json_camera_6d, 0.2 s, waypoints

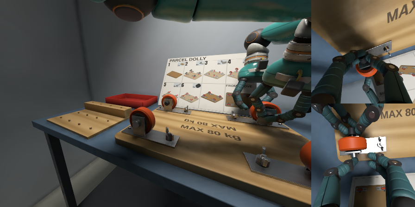R 325 10 353, -14 99 -5, -88 -10 46, 22, tips 0 -20 146, 12 18 147, -12 19 147. L 305 31 278, 18 79 58, -63 -36 69, 5, tips 0 14 146, 12 -3 145, -12 -15 147. Base. Camera 158, 0 -97 -25
{"right": {"position": [0.325, 0.010, 0.353], "rotation": [-0.445, -0.113, -0.888, -0.884, -0.104, 0.456], "gripper": 0.022, "thumb": [0.000, -0.020, 0.146], "index": [0.012, 0.018, 0.147], "middle": [-0.012, 0.019, 0.147]}, "left": {"position": [0.305, 0.031, 0.278], "rotation": [-0.754, 0.492, -0.435, -0.630, -0.357, 0.689], "gripper": 0.005, "thumb": [0.000, 0.014, 0.146], "index": [0.012, -0.003, 0.145], "middle": [-0.012, -0.015, 0.147]}, "base": [0.000, 0.000, 0.000]}

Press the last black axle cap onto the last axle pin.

{"right": {"position": [0.325, 0.010, 0.354], "rotation": [-0.446, -0.113, -0.888, -0.884, -0.104, 0.457], "gripper": 0.022, "thumb": [0.000, -0.021, 0.145], "index": [0.012, 0.019, 0.147], "middle": [-0.012, 0.020, 0.146]}, "left": {"position": [0.308, 0.029, 0.282], "rotation": [-0.755, 0.493, -0.433, -0.629, -0.358, 0.690], "gripper": 0.000, "thumb": [0.000, 0.009, 0.144], "index": [0.012, -0.003, 0.145], "middle": [-0.012, -0.006, 0.144]}, "base": [0.000, 0.000, 0.000]}
